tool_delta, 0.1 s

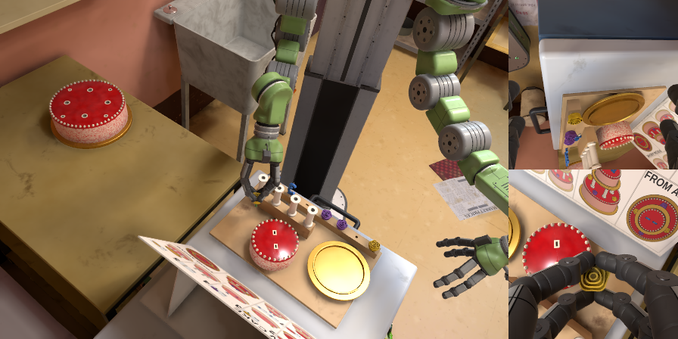R 85 792 579, -5 85 -52, -100 -4 1, 0, tips 19 -5 146, 18 10 147, -18 7 145, -18 -6 146. L 567 875 443, -58 81 6, -43 -25 -87, 126, tips 19 74 146, 18 -74 146, -18 -74 146, -18 74 146. Base. Camera 990, 7 77 64, 100 -10 0

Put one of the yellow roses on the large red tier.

R486557496490501514500t499509496i500485493m500488494r500513494 L500500500t500500500i500500500m500501500r500499500 B500500500
